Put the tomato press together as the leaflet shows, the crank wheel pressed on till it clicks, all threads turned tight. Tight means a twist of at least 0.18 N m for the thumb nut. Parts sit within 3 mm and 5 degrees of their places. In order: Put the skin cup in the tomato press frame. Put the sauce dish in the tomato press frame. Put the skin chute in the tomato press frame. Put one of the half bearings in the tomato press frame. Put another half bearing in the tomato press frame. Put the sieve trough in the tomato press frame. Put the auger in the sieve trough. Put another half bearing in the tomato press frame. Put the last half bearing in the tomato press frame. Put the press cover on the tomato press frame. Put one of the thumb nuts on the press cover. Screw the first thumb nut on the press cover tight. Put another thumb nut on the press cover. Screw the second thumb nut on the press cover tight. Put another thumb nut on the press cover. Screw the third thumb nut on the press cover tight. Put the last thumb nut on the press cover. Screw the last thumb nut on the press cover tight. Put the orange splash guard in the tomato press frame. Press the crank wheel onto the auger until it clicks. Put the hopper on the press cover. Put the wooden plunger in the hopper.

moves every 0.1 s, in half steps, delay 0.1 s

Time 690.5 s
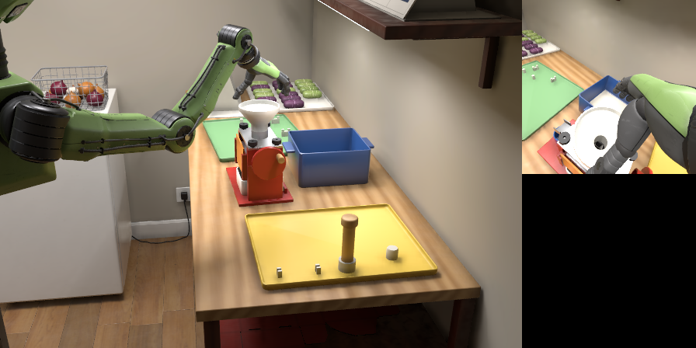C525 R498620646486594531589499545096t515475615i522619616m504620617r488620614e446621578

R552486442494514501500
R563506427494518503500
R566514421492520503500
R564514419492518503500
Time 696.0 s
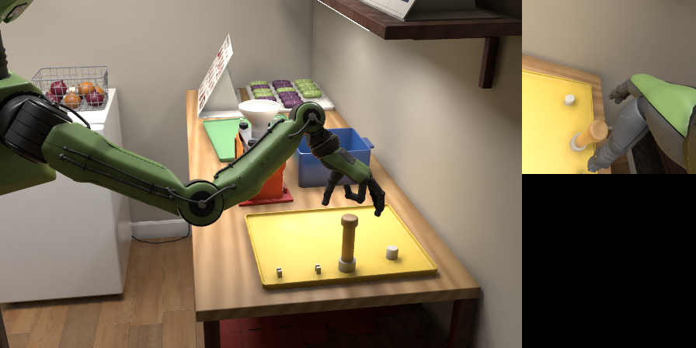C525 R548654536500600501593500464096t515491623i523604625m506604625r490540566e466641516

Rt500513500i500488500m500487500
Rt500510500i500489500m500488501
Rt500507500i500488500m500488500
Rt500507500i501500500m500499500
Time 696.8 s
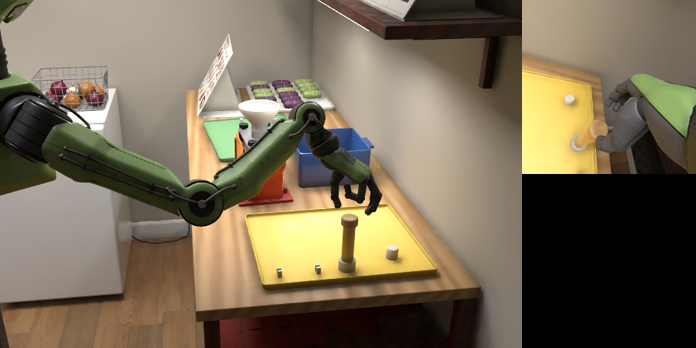C525 R548654536500600501593500464054t515516624i523586626m506584625r490540565e466641516

Rt500501500i500499500m500499500
Rt500496500i500499500
Rm500499500
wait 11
R498508502
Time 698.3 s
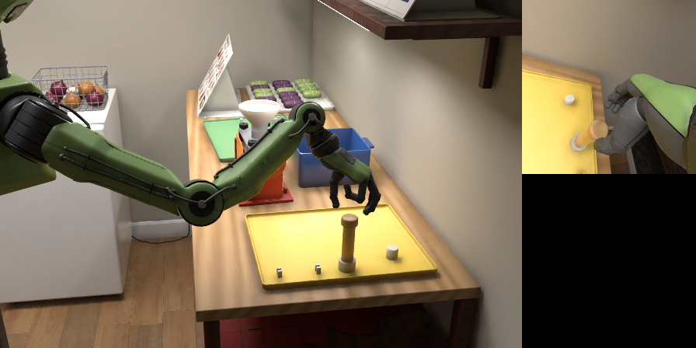C525 R548654536500600501593500464054t515512624i524582626m506581625r490540566e466641516

R496520502
R496530500
R498532500
R498530500500500500500
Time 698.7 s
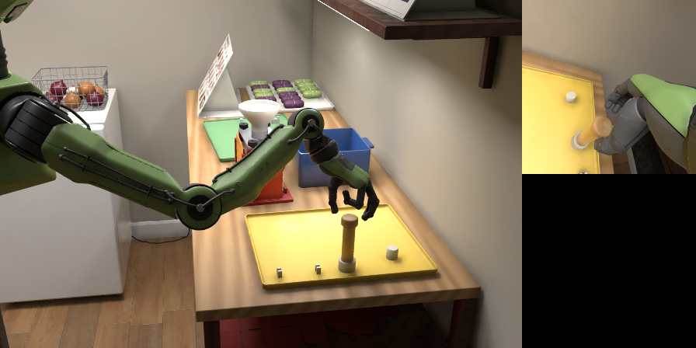C525 R548659536500600500593500464054t515512624i524582626m506581625r490540566e465644515

R498524500
R498514500500500500500
hold
hold
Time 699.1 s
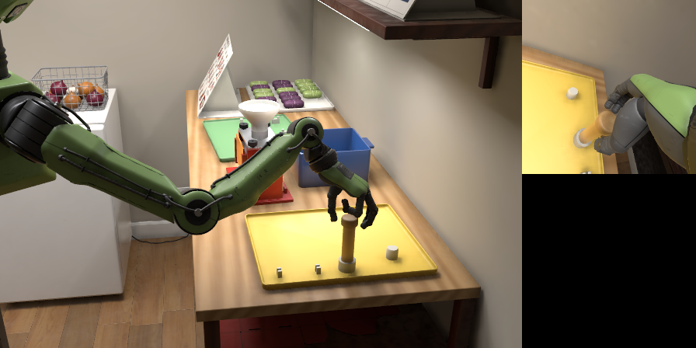C525 R547663536500600500593500464054t515512624i524582626m506581625r490540566e464645515

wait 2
Rt500505500i500495500m500495500
hold
Ri500495500m500495500
Rt500504500i500494500m500495500
Rt500504500i500494500m500495500
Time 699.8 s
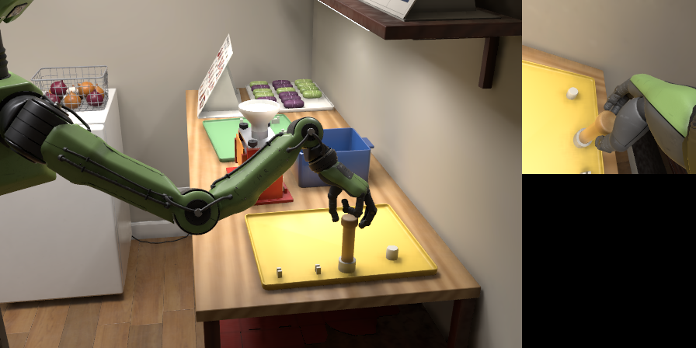C525 R547663536500600500593500464044t515517624i524577626m506576625r490540566e464645515

Rt500504500i500494500m500495500
Rt500504500i500494500m500495500
Rt500504500i500494500m500495500
Rt500504500i500494500m500495500
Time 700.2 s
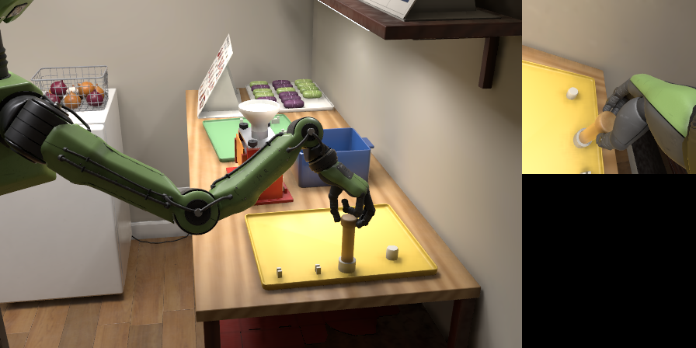C525 R547662536500600500593500464033t515521625i524569626m506569626r490540566e464645515

Rt500502499i500498499m500499499
Rt501511497i499495498m500496498r500500499
Rt501520495i499492497m500493497r500500497
R500494502t502523494i499489497m499491497
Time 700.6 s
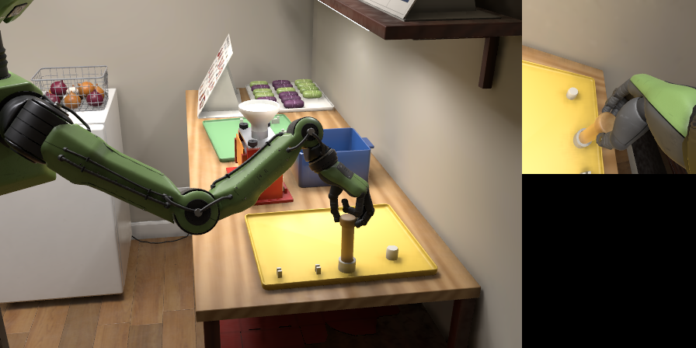C525 R547663536500600500593500464031t515522624i524567625m506568625r490540565e464645515

R500482502t502521495m499490497r500500497
R500472500r500500497
R500466500500498500500i498489497
R498464500r500500497
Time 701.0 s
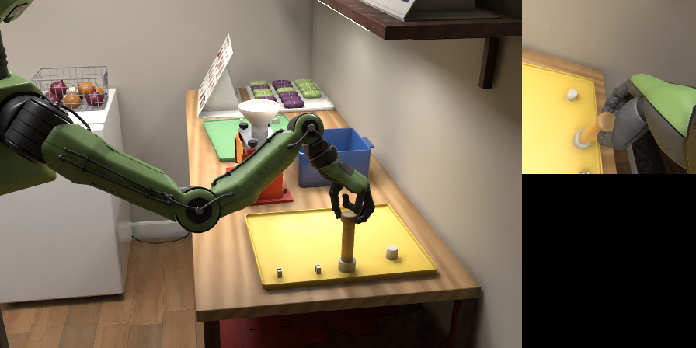C525 R547659536500600500593500464029t515523624i524567625m506568625r490541561e465643515

R500456500
R499452512502496500500t502521494r500501497
R498454540504490504500
R497458571507484507500
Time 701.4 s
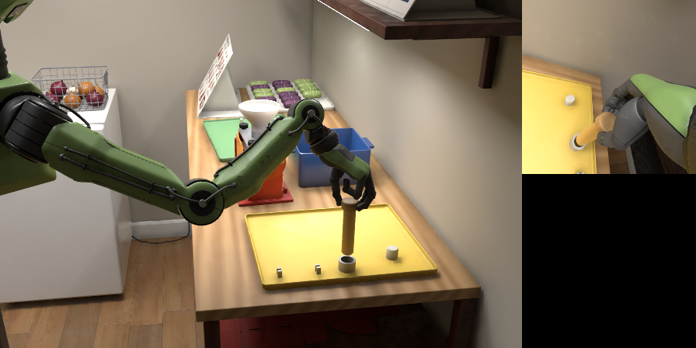C525 R547650538500600501594501467029t515523624i524567625m506568625r490541558e468638519

R497458589509478507500r500501498
R493454593509476505500
R489450592509476505500
R487448590507476505500
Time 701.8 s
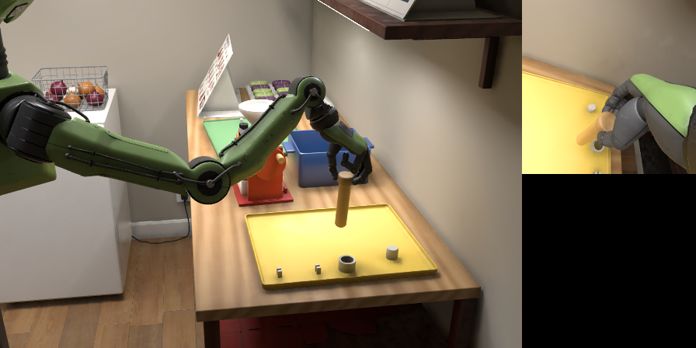C525 R546641556494600507598507482029t515523624i524567625m506568625r490542556e470630532

R483444590506474503500
R479442589506474501500
R476440585504474502500
R474438581504474502500
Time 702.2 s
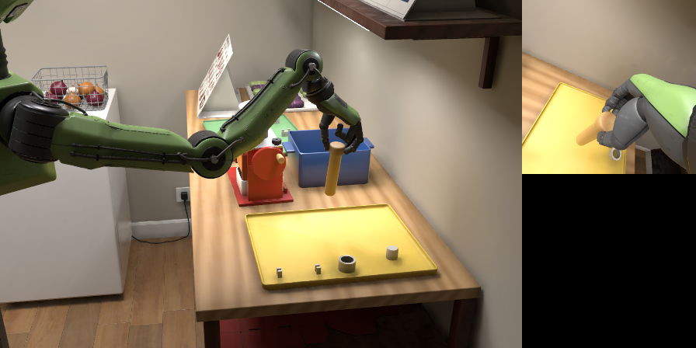C525 R542629575490599509599510501029t515523624i524567625m506568625r490542556e469620544

R472434579504476500500
R469436573504476500500
R468442566502478498500
R473454551502482498500
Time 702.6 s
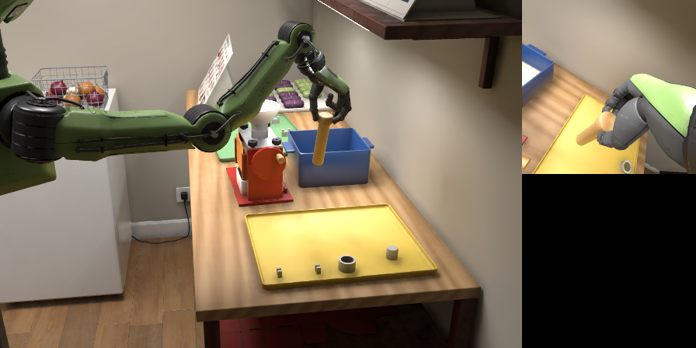C525 R536616591488599509598510519029t515523624i524567625m506568625r490542556e467609553

R487474527
hold
hold
hold
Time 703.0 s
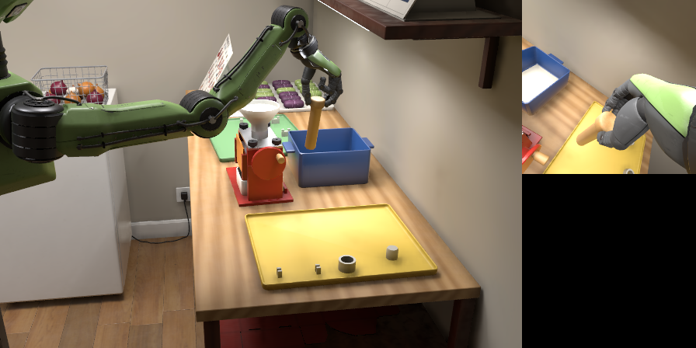C525 R534612596488599509597509524029t515523624i524567625m506568625r490542556e466606555

R498496502
R498484502e500484500
R498468500e500468500
R500452498e500454500
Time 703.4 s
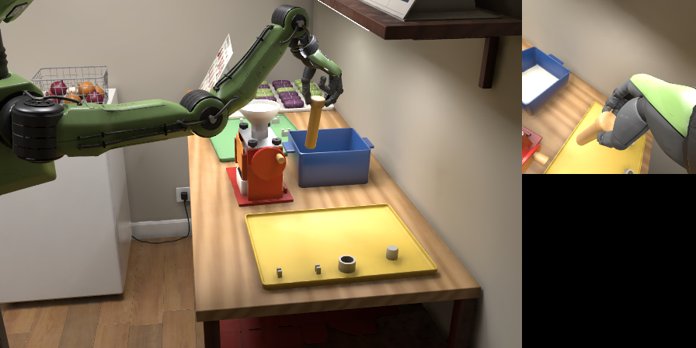C525 R534608596488599509597509524029t515523624i524567625m506568625r490542556e466603555

R500448498e500448500
R500448500e500448500
R500458502e500456500
R500472502e500470500
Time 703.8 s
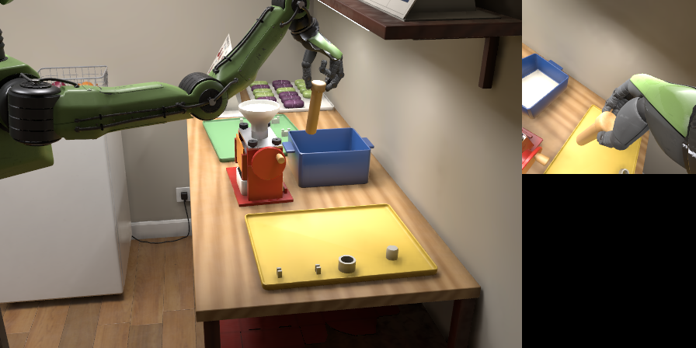C525 R534599596488599509597509524029t515523624i524567625m506568625r490542556e467593555

hold
hold
hold
hold
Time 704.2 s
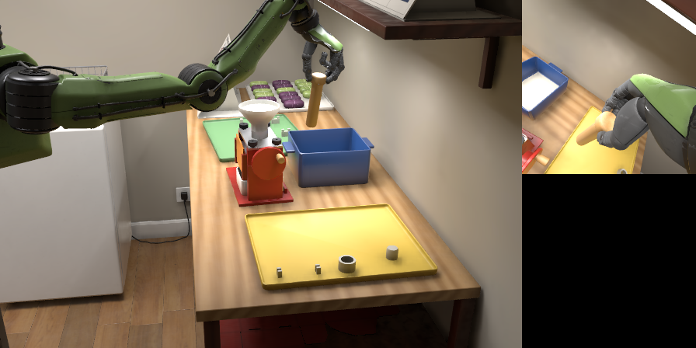C525 R534597596488599509597509524029t515523624i524567625m506568625r490542556e466592555

hold
R483494528498490498500
R470488557498480496500
R456484581498474496500
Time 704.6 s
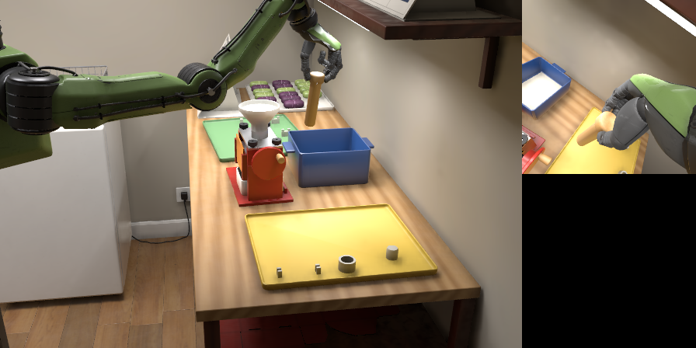C525 R531596601489599508595508531029t515523624i524567625m506568625r490542556e465591558

R449482588497472494500
R445482588497470494500
R442480586499470494500
R440480584499470492500
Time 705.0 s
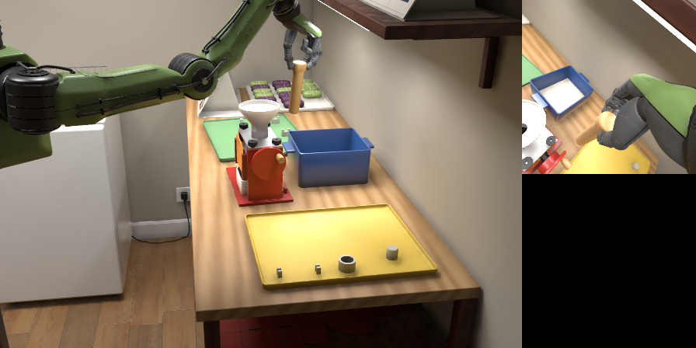C525 R520592619491600504586505550029t515523624i524567625m506568625r490542556e459587567

R434482585497470492500
R432480583497470492500
R430480580497470492500
R427482576499472492500t501520495i498488497m501490496r500501500
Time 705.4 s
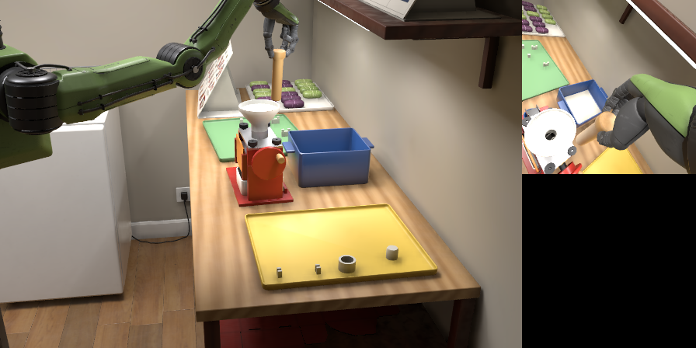C525 R505588638498600500572502570029t515523624i524567625m506568625r490542556e451583576

R431490569499474492500
R452518545500482496500
R478544518500490500500
R494540503
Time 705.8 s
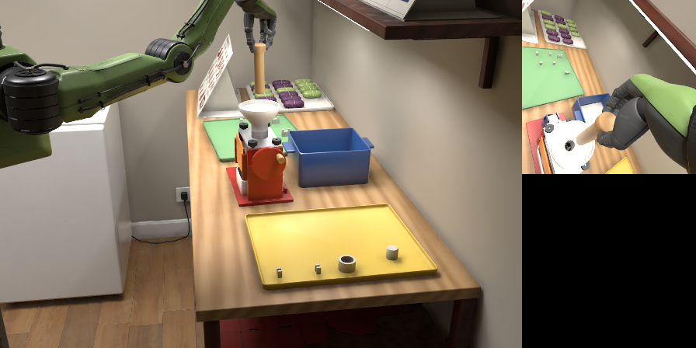C525 R497591646500600500563500577029t515523624i524567625m507568625r490543556e446586581

R500516500
hold
hold
hold
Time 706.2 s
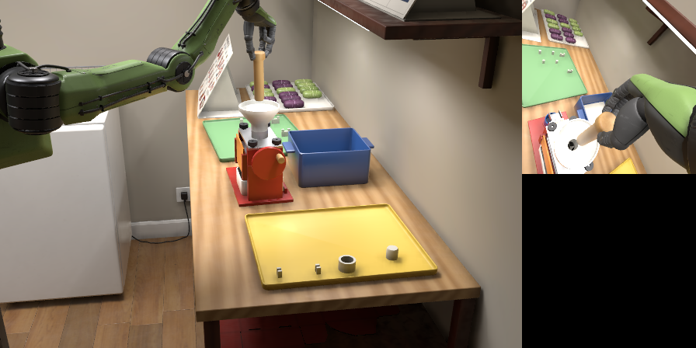C525 R497593646500600500563500577029t515523624i524567625m507568625r490543556e446588581

hold
R502510500
R502518500
R502524500
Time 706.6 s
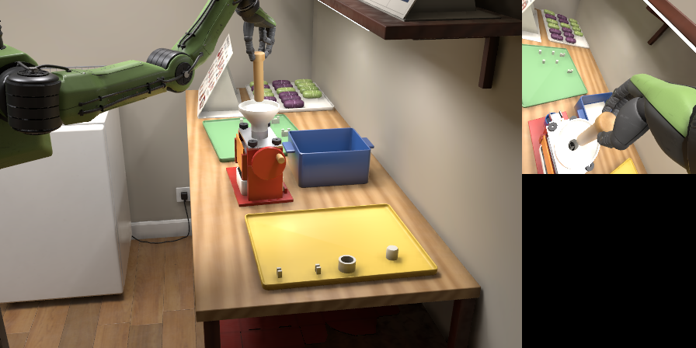C525 R497595646500600500563500578029t515523624i524567625m507568625r490543556e446590581

R502522500t502521494i498489497
R502524500
R500522502500500500500
R500524502
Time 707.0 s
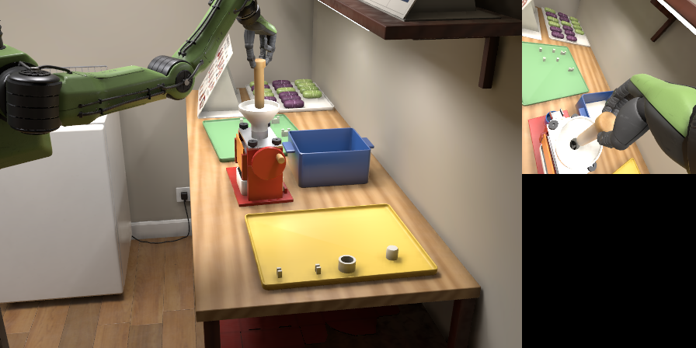C525 R498600646499600500563500578029t515523624i523567625m507568625r490543556e446594581

R500522500498500502500
R500522500
R500524500
R500528500500498500500
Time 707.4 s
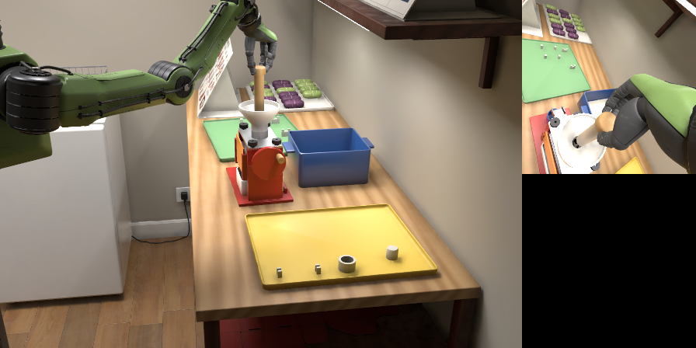C525 R498605646498600499563502578029t515523624i523567625m507568625r490543556e446597581

R500528500
R498528500
R498524500
R500524500500498500500
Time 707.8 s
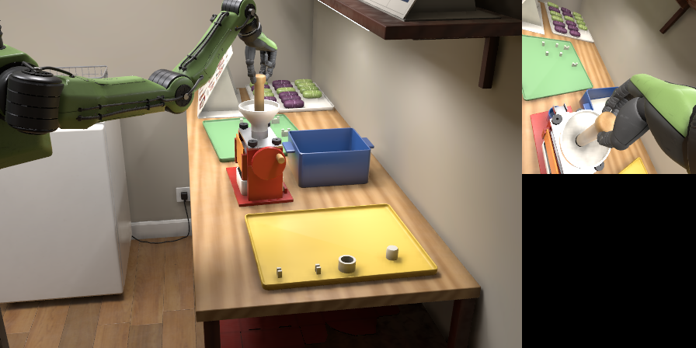C525 R497611646498600499562502578029t515523624i523567625m507568625r490543556e445602580

R500526500
R500528500t503521494m499490496
R500530500500498500500
R500528500
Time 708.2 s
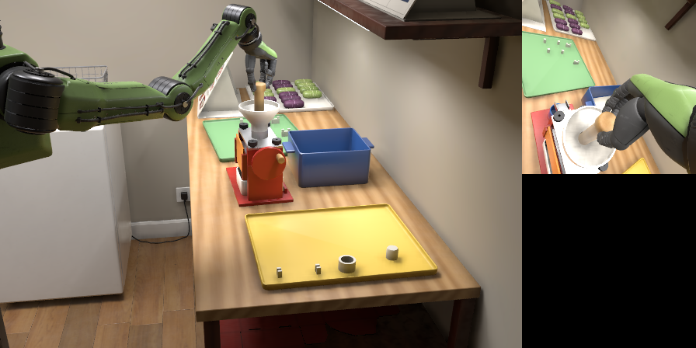C525 R498618646498600499561502579029t516523624i523567625m506567625r490543556e444606580

R500528500
R500524500
R500522500
R500514498
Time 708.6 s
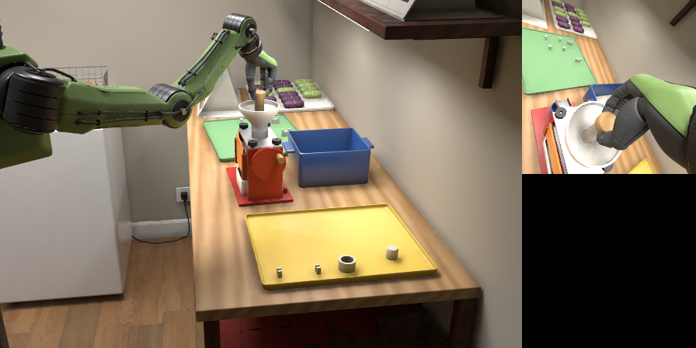C525 R498623646498600499561502579029t516523624i523567625m506567625r490543556e444610579

hold
hold
hold
hold
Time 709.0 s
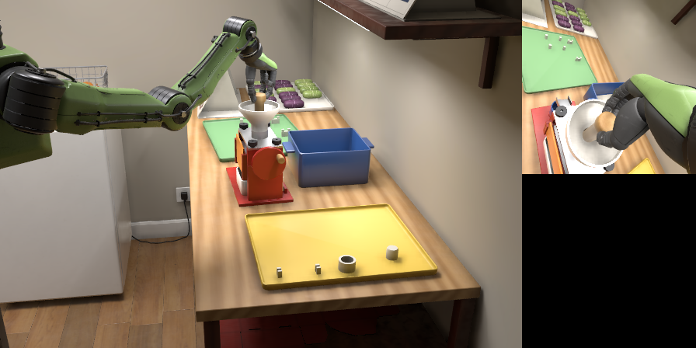C525 R498623646498600500561501579029t516523624i523567625m506567625r490543556e444611579

hold
Rt501513497i499493498m500494498
Rt500502500i500499500m500499500
Rt500499500i500501500m500501500
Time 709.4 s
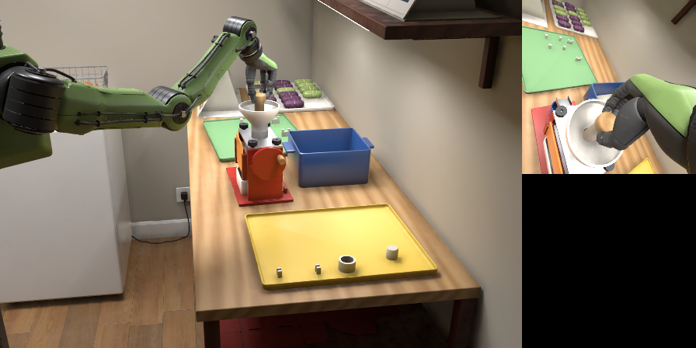C525 R498623646498600500561501579031t516522624i523567626m506568625r490543556e444611579

Rt500498500i500503500m500503500
Rt500497500i500504500m500504500
Rt500495500i500508500m500507500r500499501
Rt500493500i500510500m500509500r500499505
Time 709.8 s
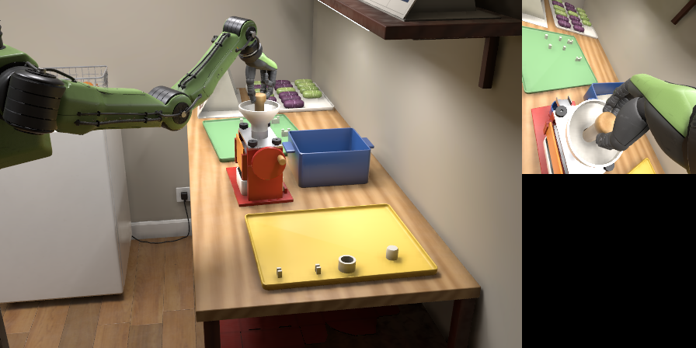C525 R498623646498600500561501579039t515519624i524572626m506572625r490543556e444611579

Rt500495500i500507500r500497507
Rr500498507
Rr500499505
Rr500500503
